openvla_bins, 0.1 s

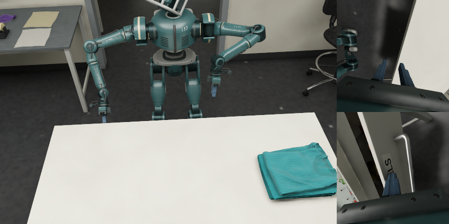R -410 87 2134, 5 100 2, 0 -2 100, 0. L 271 -114 1994, -4 86 51, 0 51 -86, 33. Base. Camera 2281, -4 -70 -71

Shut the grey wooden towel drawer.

127 129 127 128 128 128 0 128 128 128 128 128 128 76 128 128 128
